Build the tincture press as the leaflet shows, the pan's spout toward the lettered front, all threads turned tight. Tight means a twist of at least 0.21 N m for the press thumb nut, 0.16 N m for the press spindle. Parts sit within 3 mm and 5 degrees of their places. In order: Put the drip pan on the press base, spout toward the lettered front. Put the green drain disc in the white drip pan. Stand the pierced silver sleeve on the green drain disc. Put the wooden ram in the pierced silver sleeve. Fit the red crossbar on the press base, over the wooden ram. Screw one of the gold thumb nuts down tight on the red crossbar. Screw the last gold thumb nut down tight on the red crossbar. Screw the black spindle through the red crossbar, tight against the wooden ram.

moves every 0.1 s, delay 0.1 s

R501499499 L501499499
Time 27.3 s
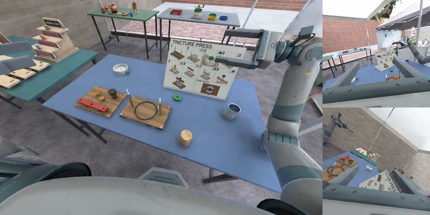C553 R563550368411507544538460584128e625613287 L409538326576507565565495425128e363616267

R501497499 L501497499
R500492499e499493501 L501492499e500493500
R500484498e499485500 L500484498e500485500
R500476498e499477500 L500476498e500477500
R501470498e500472502 L500470498e498471501
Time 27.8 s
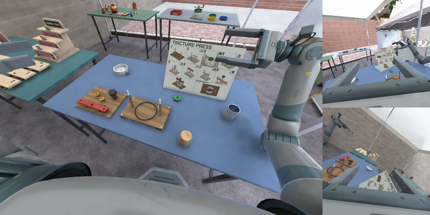C553 R563550368411507544538460584128e625612287 L409538326576507565565495425128e362615267

R501468499e501470503 L501467499e497469502
R501470499e500471502 L501469499e498471501
R501471499e500472501 L501471499e499472501
R501473499e500474500 L501473498e500474500
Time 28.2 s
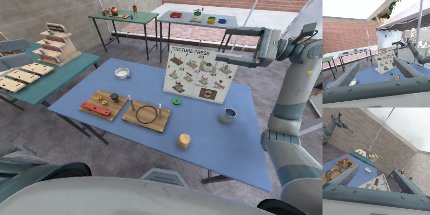C553 R563548368411507544538460584128e625611288 L409536326576507565565495425128e361613268

R501474499e500475500 L501473498e500475500
R500475499e499476500 L501475498e501476500
R500475498e499476500 L501475499e501476500
R500474498e499475500 L500474499e501475500
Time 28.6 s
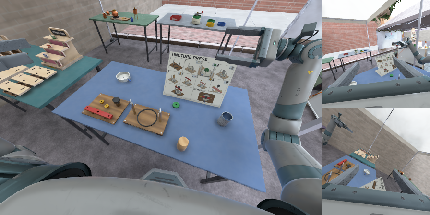C553 R563548368411507544538460584128e625611288 L409536326576507565565495425128e361613268

R501474498e499475500 L500473499e501475500
R501475499e499475499 L500475498e502476500
R501480499e498479498 L501481498e505481499
R501488499 L501488499
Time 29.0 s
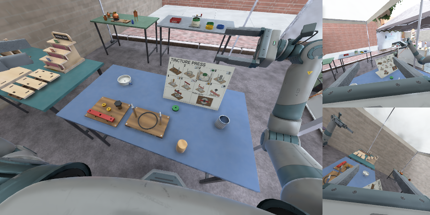C553 R563549368411507544538460584128e625611288 L409537326576507565565495425128e362614267

hold
L501498499
hold
hold
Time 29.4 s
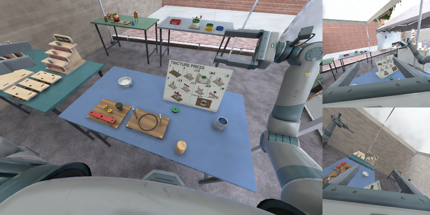C553 R563550368411507544538461584128e625613287 L409538326576507565565495425128e363616267

hold
B501501501
B506506503
B513515507
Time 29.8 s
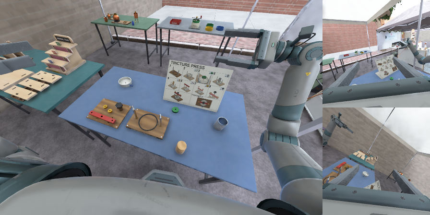C552 R563550368411507544538460584128e624613288 L409538326576507565565495425128e362616268

B522525512
B530534517
B536541520
B540546523
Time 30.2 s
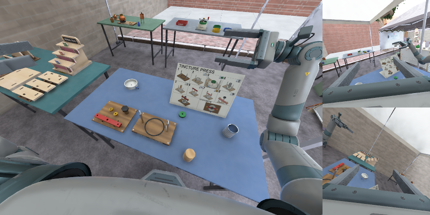C552 R563550369411507544538461584128e624613288 L409538326576507565566495425128e362616268

B543548525
B544549525
B542549524
B540546523
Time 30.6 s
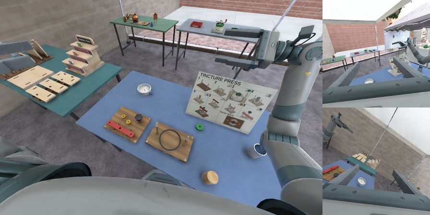C553 R563550368411507544538461584128e625613287 L409538326576507565565495425128e362616267

B536541521
B530534518
B523526514
B515517509
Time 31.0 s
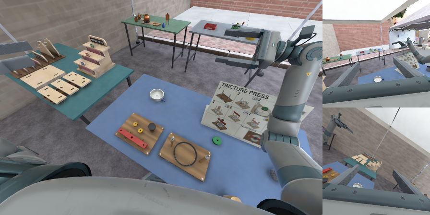C553 R563550367411508544538461584128e626613286 L409538325576507565565494424128e363616266

B507508504
hold
hold
hold
